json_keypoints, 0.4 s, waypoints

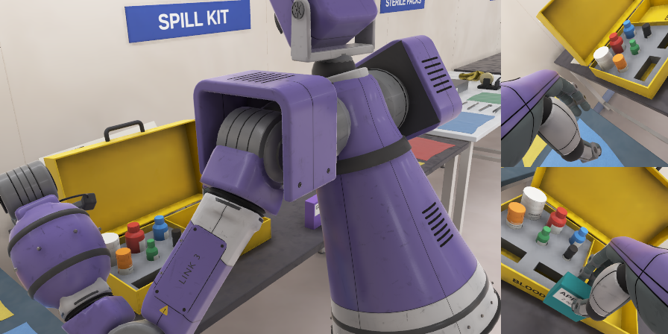R 388 -29 151, 0 0 -100, 100 -3 0, 20, tips 15 29 125, 24 64 126, 6 63 125, -10 43 56. L 385 360 203, 0 0 -100, -91 42 0, 50, tips 15 -14 124, 24 -79 125, 6 -80 125, -10 -40 66. Base. Camera -368 647 649, 65 -68 -35, -73 -68 -4
{"right": {"points": [388.7, -28.8, 270.6, 368.3, -28.0, 150.7, 408.1, -29.1, 150.5], "thumb": [15.0, 28.8, 124.5], "index": [24.2, 63.8, 125.6], "middle": [5.9, 63.4, 125.4], "ring": [-10.0, 42.9, 55.7]}, "left": {"points": [385.0, 359.9, 322.8, 353.7, 374.8, 202.7, 417.2, 345.4, 202.9], "thumb": [14.9, -14.3, 124.3], "index": [24.0, -78.8, 124.9], "middle": [5.8, -79.7, 125.2], "ring": [-10.0, -40.3, 65.9]}, "base": [0.0, 0.0, 0.000]}

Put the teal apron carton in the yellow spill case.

{"right": {"points": [444.0, 11.6, 267.1, 432.8, 11.0, 146.9, 457.8, 11.4, 147.2], "thumb": [15.9, 37.1, 121.9], "index": [23.6, 59.9, 124.7], "middle": [6.4, 58.8, 124.2], "ring": [-9.9, 42.5, 56.1]}, "left": {"points": [385.0, 360.0, 322.9, 353.8, 374.7, 202.8, 417.0, 345.5, 203.0], "thumb": [15.0, -14.1, 124.3], "index": [23.9, -78.9, 124.9], "ring": [-10.1, -40.7, 65.5]}}
